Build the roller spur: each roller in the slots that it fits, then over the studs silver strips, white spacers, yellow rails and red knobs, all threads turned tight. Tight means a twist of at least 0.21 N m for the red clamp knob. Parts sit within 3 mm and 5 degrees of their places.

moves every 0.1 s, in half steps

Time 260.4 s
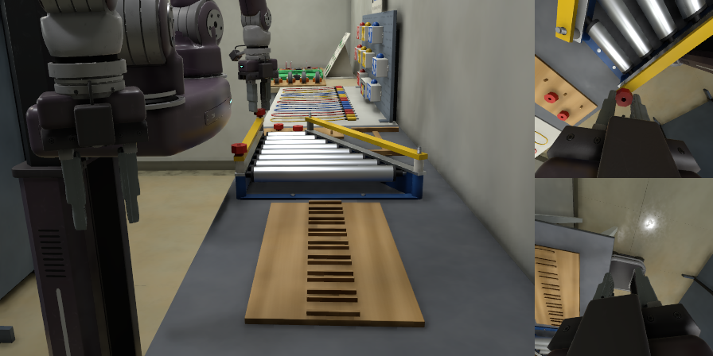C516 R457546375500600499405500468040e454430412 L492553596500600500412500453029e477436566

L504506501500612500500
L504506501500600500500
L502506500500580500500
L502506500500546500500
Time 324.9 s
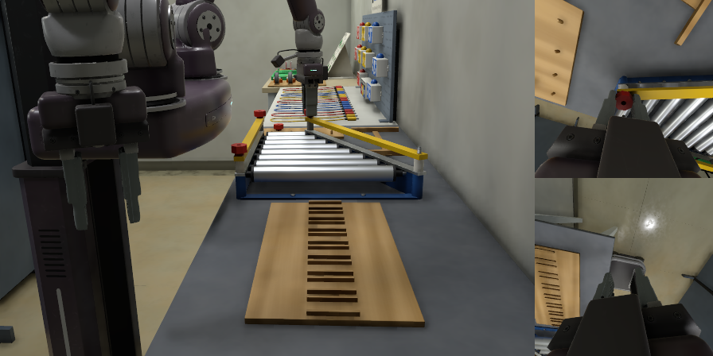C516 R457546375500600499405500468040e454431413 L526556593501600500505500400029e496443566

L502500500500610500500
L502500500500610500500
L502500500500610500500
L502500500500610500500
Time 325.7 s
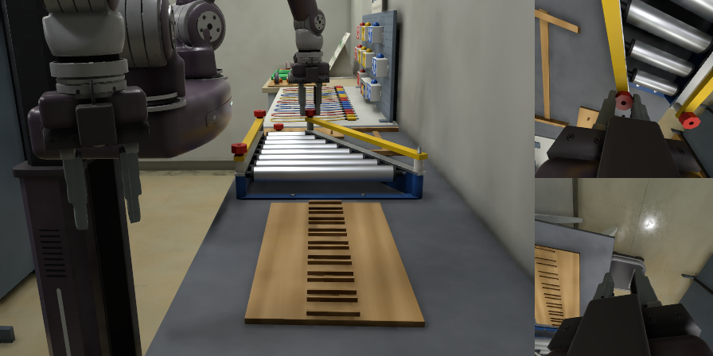C516 R457546375500600499405500468040e454431413 L526556593500600500400500503029e496443566

L500500500500600500500
L500500500500584500500
L500500500500556500500
L500500500500524500500
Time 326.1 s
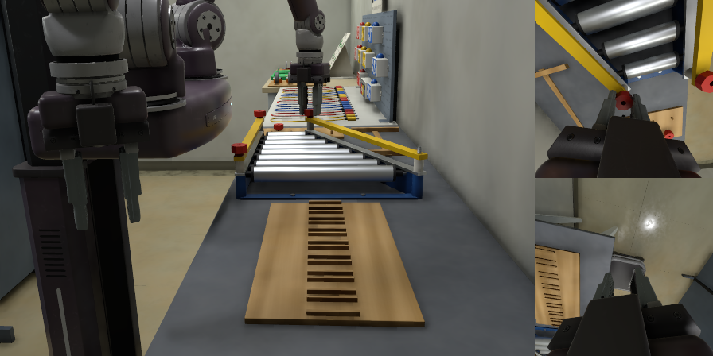C516 R457546375500600499405500468040e454431413 L526556593500600500415500552029e496443566

hold
hold
L500500500500500500510
L500500500500500500508
hold
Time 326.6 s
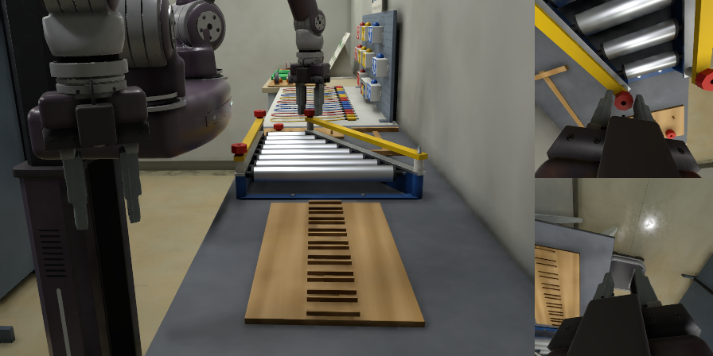C516 R457546375500600499405500468040e454431413 L526556593500600500415500553039e496443566

hold
L498498500500492498500
L498498500500464498500
L500498500500432500500
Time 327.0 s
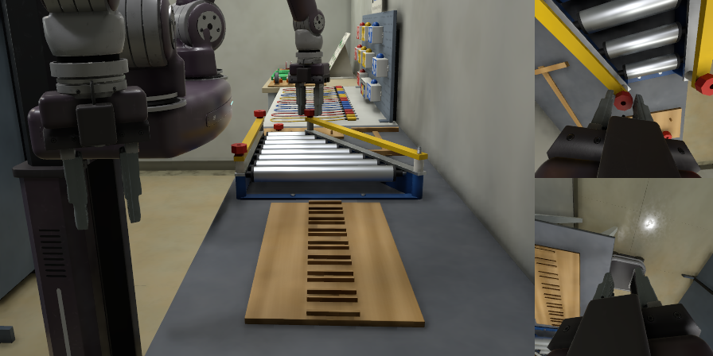C516 R457546375500600499405500468040e454431413 L526556593501600501410501543037e495443566

L500498500500408500500
L500500500500396500500
L500500500500392500500
L500498500500390500500
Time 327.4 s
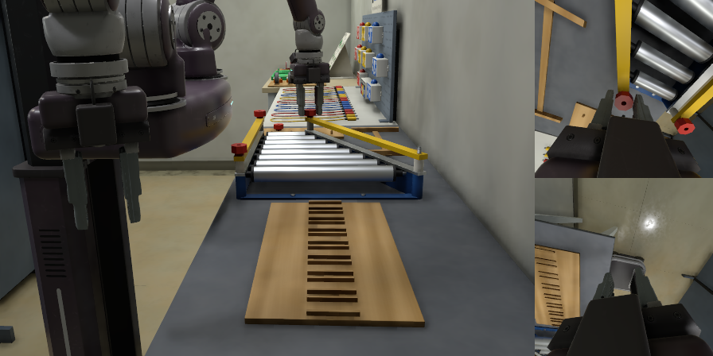C516 R457546375500600499405500468040e454431413 L526556593501600501404501471037e496443566

L500498500500390500500
L498500500500390500500
L498500500500390500500
L500498500498390500500
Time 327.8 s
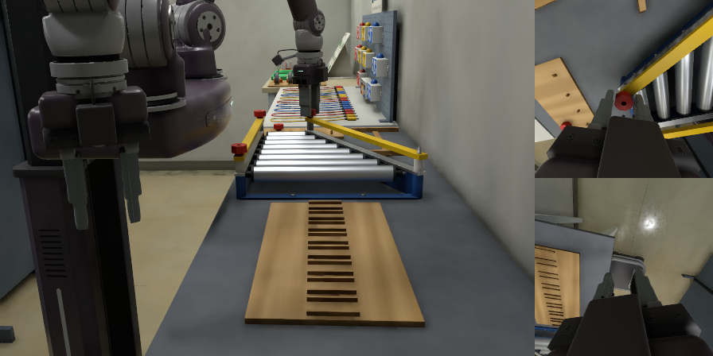C516 R457546375500600499405500468040e454431413 L526557593501600501456501410037e496443566

L500498500498390500500
L500500500500390500500
L500500500500390500500
L500498498500390500500
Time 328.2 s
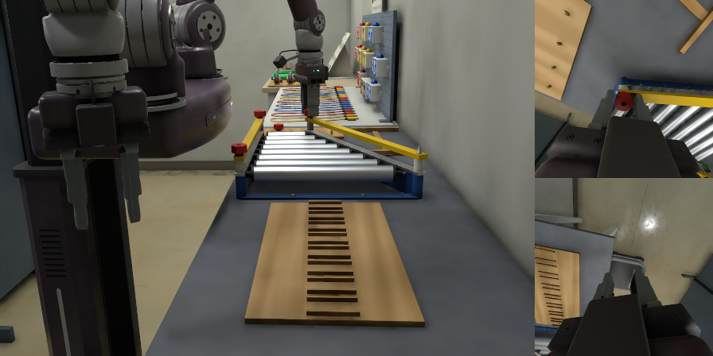C516 R457546375500600499405500468040e454431413 L526557593501600501536500407037e496443566

L498498500500390500500
L498498500500390500500
L500500500500390500500
L500500500500390500500
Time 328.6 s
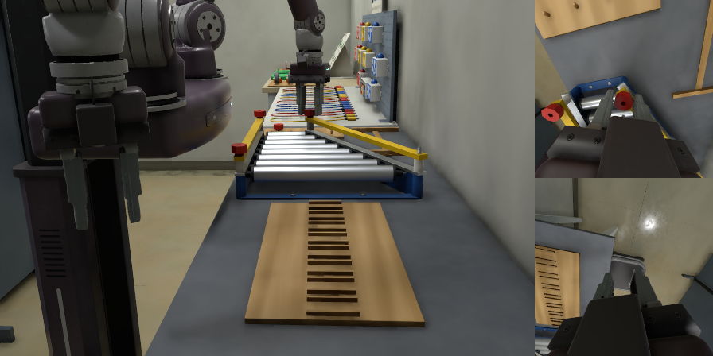C516 R457546375500600499405500468040e454431413 L526556593500600501593500463037e496443566

L500500500500390498500
L500498500500390498500
L498498500500392500500
L500498500500392500500
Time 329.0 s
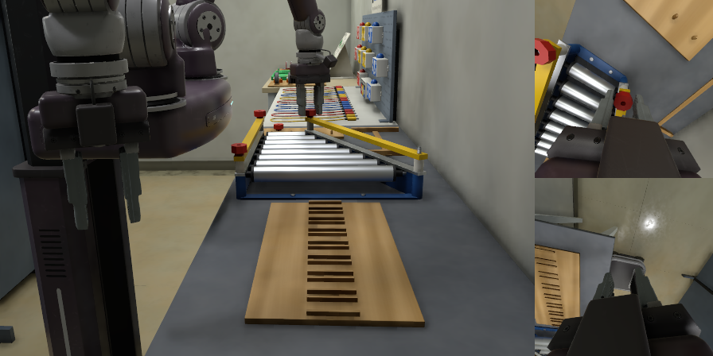C516 R457546375500600499405500468040e454431413 L526556593500600501590500543037e496443566

L500500500500390500500
L500500500500390498500
L500498500500390498500
L498498500500394500500
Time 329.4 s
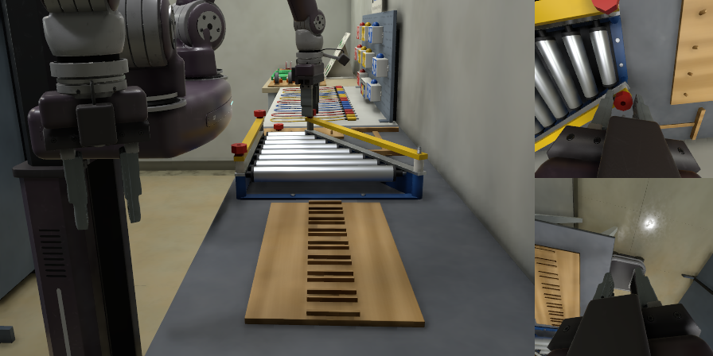C516 R457546375500600499405500468040e454431413 L526556593501600501530499595037e496443566

L498498500500408500500
L500500500500428500500
L500500500500460500500
hold
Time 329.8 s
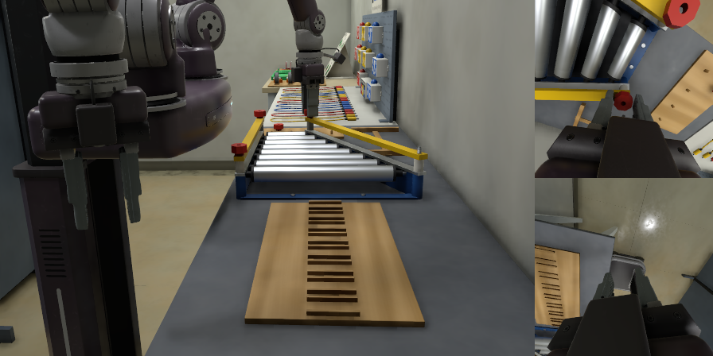C516 R457546375500600499405500468040e454431413 L526557593500600500478500597037e496443566

L500498500
hold
hold
L500498500500500500463
hold
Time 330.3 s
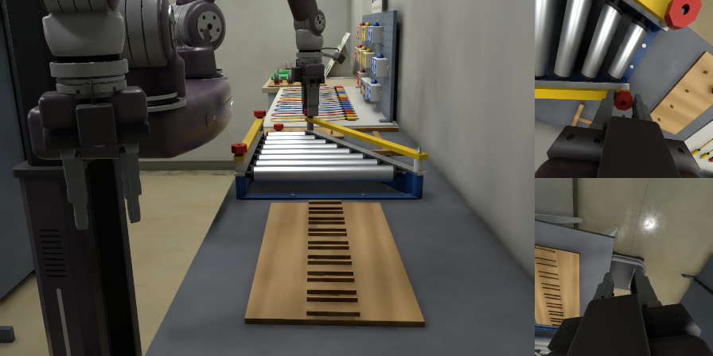C516 R457546375500600499405500468040e454431413 L526556593500600500477500597029e496443566

hold
hold
hold
L500500500500522500500
L500500500500556500500
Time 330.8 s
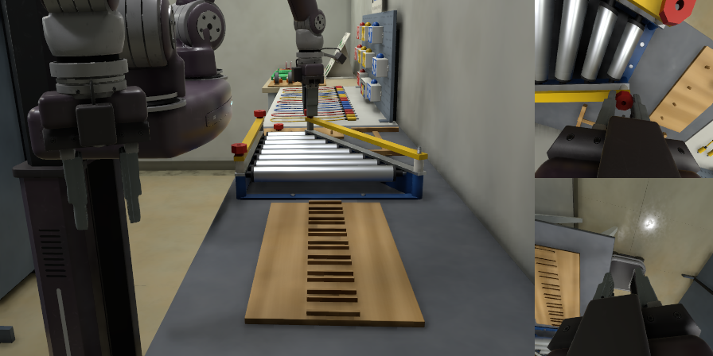C516 R457546375500600499405500468040e454431413 L526556593500600500489500599029e496443566

L500500500500586500500
L500500500500604500500
L500500502500612500500
L500500502500616500500
